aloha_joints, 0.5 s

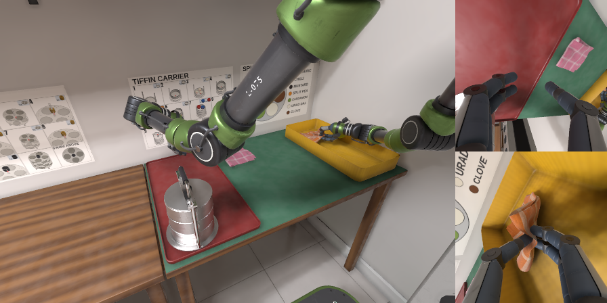R joints 33 10 61 99 -58 39, 641 -402 51, 80 0 -59, -46 -63 -63, 0, tips 0 -5 143, 12 7 145, -12 7 145. L joints 26 33 64 62 -103 98, 629 330 173, 1 -37 -93, 34 -87 35, 45, tips 0 32 146, 12 -30 147, -12 -30 147. Torso joints 687. Base. Camera -114 466 570, 80 -33 -50, -40 -92 -4
[0.454, 0.573, 1.114, 1.077, -1.793, 1.717, 0.36, 0.000, 0.032, 0.146, 0.012, -0.030, 0.147, -0.012, -0.030, 0.147, 0.579, 0.175, 1.064, 1.721, -1.017, 0.680, 0.00, 0.000, -0.005, 0.143, 0.012, 0.007, 0.145, -0.012, 0.007, 0.145, 0.687, 0.000, 0.000, 0.000]

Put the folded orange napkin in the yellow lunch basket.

[0.454, 0.573, 1.114, 1.077, -1.793, 1.717, 0.36, 0.000, 0.032, 0.146, 0.012, -0.030, 0.147, -0.012, -0.031, 0.147, 0.562, 0.147, 1.046, 1.969, -0.902, 0.717, 0.00, 0.000, 0.009, 0.135, 0.012, -0.005, 0.140, -0.012, -0.005, 0.139, 0.687, 0.000, 0.000, 0.000]
